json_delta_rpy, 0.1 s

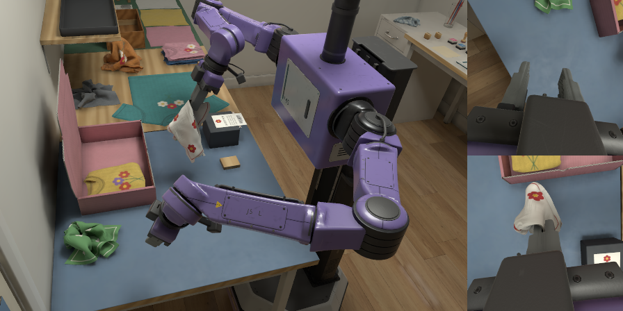R 400 -117 265, 43 -1 -90, 3 -100 2, 3. L 572 253 187, 24 -43 -87, -58 -79 23, 42. Base. Camera 631 825 896, -28 -71 -64, -95 31 7

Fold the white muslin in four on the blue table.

{"right": {"position": {"x": -1.1, "y": 8.0, "z": -8.3}, "rotation": {"roll": 0.0, "pitch": 1.1, "yaw": -0.7}, "grip": 0.06}}
